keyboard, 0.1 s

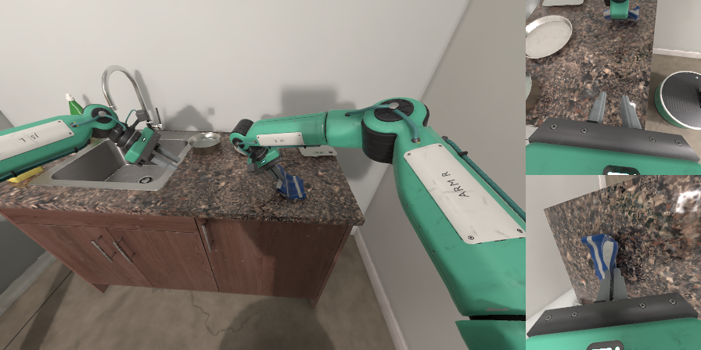R 61 420 532, 56 83 2, -83 56 -2, 3. L -287 339 505, 66 73 16, 2 20 -98, 26. Camera 1381, 0 61 79, 100 0 0

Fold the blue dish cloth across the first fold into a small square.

R> d11 r11 w3 j2 x3
